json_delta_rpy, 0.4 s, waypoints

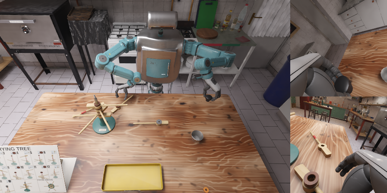R 387 -280 67, 42 -12 -90, -28 -96 0, 56, tips 15 11 124, 21 82 126, 4 82 125. L 529 335 292, 0 0 -100, -50 -87 0, 33, tips 15 -22 125, 21 -71 126, 4 -69 125. Base. Camera 1215 3 979, -68 -7 -73, -11 99 0

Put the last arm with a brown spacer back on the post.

{"right": {"position": {"x": 58.8, "y": -17.1, "z": -47.9}, "rotation": {"roll": 0.2, "pitch": 0.0, "yaw": 1.1}, "grip": 0.59, "thumb": {"thumb_x": 0.1, "thumb_y": -0.2, "thumb_z": 0.0}, "index": {"index_x": 0.0, "index_y": 0.2, "index_z": 0.0}, "middle": {"middle_x": 0.0, "middle_y": -0.5, "middle_z": -0.1}}, "left": {"position": {"x": -0.1, "y": 0.0, "z": 0.3}, "grip": 0.18, "thumb": {"thumb_x": 1.9, "thumb_y": -19.9, "thumb_z": -5.0}, "index": {"index_x": -0.8, "index_y": 15.0, "index_z": -4.6}, "middle": {"middle_x": 0.4, "middle_y": 4.7, "middle_z": -1.4}}}
